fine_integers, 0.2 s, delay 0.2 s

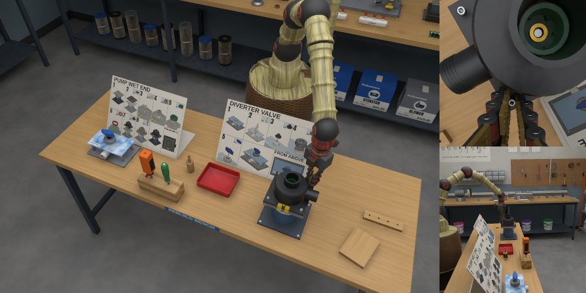R 669 56 177, 0 -1 -100, -74 -67 0, 7. Base. Camera 1516 -243 1259, -69 -4 -72, -4 100 -2
66872,5620,17654,28671,-12730,51,711,0,0,0

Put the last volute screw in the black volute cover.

66859,5655,17664,28693,-12738,64,1730,0,3,2
